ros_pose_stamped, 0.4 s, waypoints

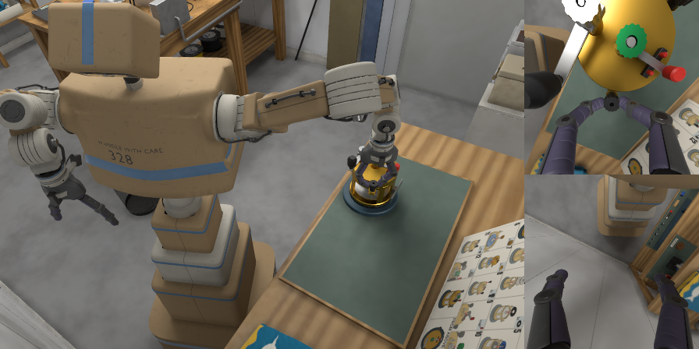R 265 -101 286, 0 0 -100, 0 100 0, 126, tips 0 -74 146, 0 74 147. L -10 592 166, 0 0 -100, -14 99 0, 17, tips 0 17 145, 0 -16 146. Base. Camera 726 461 999, -66 -16 -74, -15 98 -8
right_pose: {position: {x: 0.2649, y: -0.1007, z: 0.2856}, orientation: {x: 0.000, y: -1.000, z: 0.001, w: 0.001}}
right_gripper: {position: 0.1261}
right_thumb: {thumb_x: 0.0000, thumb_y: -0.0744, thumb_z: 0.1461}
right_index: {index_x: 0.0000, index_y: 0.0736, index_z: 0.1467}
left_pose: {position: {x: -0.0099, y: 0.5915, z: 0.1661}, orientation: {x: 0.069, y: -0.998, z: -0.002, w: 0.000}}
left_gripper: {position: 0.0167}
left_thumb: {thumb_x: 0.0000, thumb_y: 0.0171, thumb_z: 0.1450}
left_index: {index_x: 0.0000, index_y: -0.0162, index_z: 0.1455}
base: {forward: 0.0000, left: 0.0000, turn_left: 0.000}

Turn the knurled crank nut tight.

right_pose: {position: {x: 0.2650, y: -0.1008, z: 0.2856}, orientation: {x: 0.000, y: -1.000, z: 0.001, w: 0.001}}
left_pose: {position: {x: -0.0096, y: 0.5913, z: 0.1665}, orientation: {x: 0.055, y: -0.999, z: -0.002, w: 0.001}}
left_gripper: {position: 0.0017}
left_thumb: {thumb_x: 0.0000, thumb_y: -0.0235, thumb_z: 0.1164}
left_index: {index_x: 0.0000, index_y: 0.0360, index_z: 0.1006}
base: {forward: 0.0001, left: 0.0000, turn_left: 0.000}
